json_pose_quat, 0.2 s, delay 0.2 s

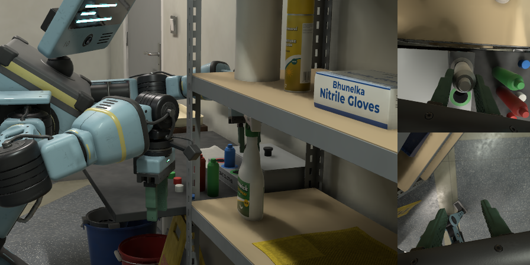R 342 -428 135, 1 -1 -100, -42 -91 0, 55. L 666 40 135, -1 -23 -97, -100 0 1, 32. Base. Camera 197 -1641 576, 18 96 -22, 98 -19 1
{"right": {"position": [0.342, -0.428, 0.135], "rotation": [0.002, 0.976, -0.216, 0.004], "gripper": 0.055}, "left": {"position": [0.666, 0.040, 0.135], "rotation": [0.084, 0.701, -0.703, 0.078], "gripper": 0.032}, "base": [0.000, 0.000, 0.000]}

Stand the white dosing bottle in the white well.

{"left": {"position": [0.666, 0.041, 0.131], "rotation": [0.084, 0.704, -0.701, 0.082], "gripper": 0.029}}
